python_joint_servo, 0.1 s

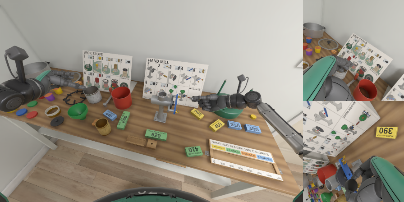R joints 11 49 -13 93 97 -57 81, 500 -221 233, 17 98 -4, 50 -12 -85, 13, tips 15 28 124, 15 66 125, 7 45 62, -10 43 56, -22 42 50. L joints -16 53 20 134 37 -56 94, 468 301 367, 58 -58 -57, -71 -70 -1, 96, tips 15 12 123, 21 -106 124, 4 -106 125, -13 -107 122, -28 -104 102. Torso joints 447. Base. Head 0 46. Camera 81 0 648, 70 0 -72, 0 -100 0
right.servo_j([0.185, 0.858, -0.224, 1.629, 1.692, -1.003, 1.415])
right.gripper.move(0.013)
right.move_thumb(0.015, 0.028, 0.124)
right.move_index(0.015, 0.066, 0.125)
right.move_middle(0.007, 0.045, 0.062)
right.move_ring(-0.010, 0.043, 0.056)
right.move_little(-0.022, 0.042, 0.050)
left.servo_j([-0.279, 0.929, 0.350, 2.344, 0.648, -0.977, 1.639])
left.gripper.move(0.096)
left.move_thumb(0.015, 0.012, 0.123)
left.move_index(0.021, -0.106, 0.124)
left.move_middle(0.004, -0.106, 0.125)
left.move_ring(-0.013, -0.107, 0.122)
left.move_little(-0.028, -0.104, 0.102)
torso.move(0.447)
base.move(0.000, 0.000, 0.000)
head.move(-0.002, 0.798)

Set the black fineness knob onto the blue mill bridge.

right.servo_j([0.163, 0.805, -0.232, 1.539, 1.700, -0.966, 1.411])
right.gripper.move(0.000)
right.move_thumb(0.016, 0.044, 0.119)
right.move_index(0.017, 0.050, 0.120)
